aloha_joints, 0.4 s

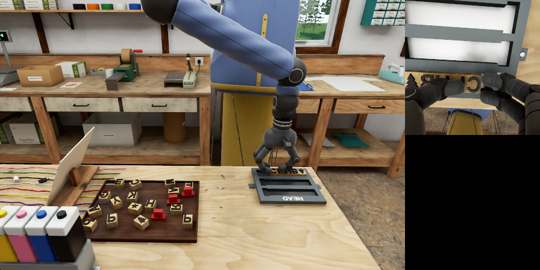R joints 98 1 -116 110 -64 -1 -87, 557 154 34, 1 -1 -100, 24 -97 1, 25, tips 0 -24 159, 15 23 160, -15 23 160. Torso joints 722. Base. Camera 1360 93 554, -87 -23 -44, -25 97 0
[1.711, 0.020, -2.027, 1.923, -1.113, -0.025, -1.515, 0.16, 0.000, -0.024, 0.159, 0.015, 0.023, 0.160, -0.015, 0.023, 0.160, 0.722, 0.000, 0.000, 0.000]

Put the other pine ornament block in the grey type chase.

[1.723, 0.063, -1.986, 1.935, -1.152, -0.001, -1.303, 0.21, 0.000, -0.028, 0.159, 0.015, 0.027, 0.160, -0.015, 0.027, 0.160, 0.722, 0.000, 0.000, 0.000]
